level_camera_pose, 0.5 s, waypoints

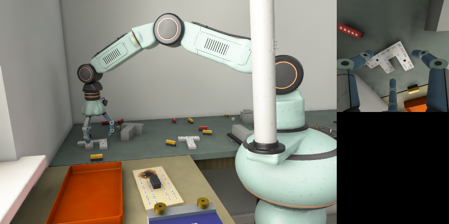R -297 337 921, 1 100 1, 71 0 -70, 96, tips 0 -56 147, 48 28 147, -49 28 147. Base. Camera 381, 0 25 97, 100 0 0
R426584480501600501571500430096t500500500i500500500m500500500 B500500500

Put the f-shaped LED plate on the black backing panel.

R426592480500600500571500430096
